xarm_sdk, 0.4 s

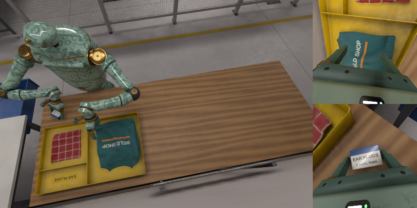R 378 -164 18, 53 -20 -82, -36 -93 0, 91. L 509 239 148, 37 2 -93, -91 -18 -37, 100. Base. Camera 735 685 1137, -42 -6 -91, -10 99 -3
right.set_servo_cartesian([377.8, -163.9, 17.7, -179.8, -34.8, -21.0])
right.set_gripper_position(706)
left.set_servo_cartesian([508.6, 239.3, 148.0, -158.2, -3.1, -79.9])
left.set_gripper_position(770)
base.move(0.0, 0.0, 0.0)

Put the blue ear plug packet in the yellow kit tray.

right.set_servo_cartesian([377.8, -164.6, 17.9, -179.7, -34.8, -21.0])
right.set_gripper_position(652)
